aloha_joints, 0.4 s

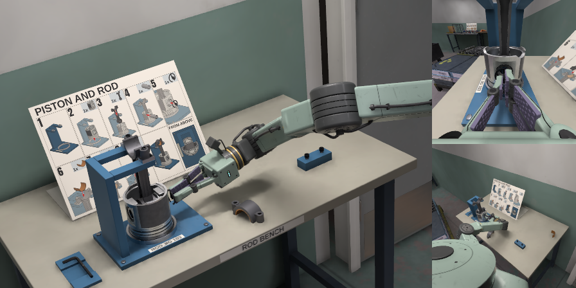R joints -56 102 124 95 155 90 -125, 824 363 837, 41 89 -20, 91 -42 0, 2. Torso joints 610. Base. Camera -101 1444 1711, 52 -71 -47, -83 -54 -11
[-0.969, 1.782, 2.165, 1.661, 2.701, 1.567, -2.182, 0.02, 0.610, 0.000, 0.000, 0.000]

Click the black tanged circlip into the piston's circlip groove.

[-0.965, 1.772, 2.163, 1.612, 2.701, 1.542, -2.173, 0.00, 0.610, 0.000, 0.000, 0.000]
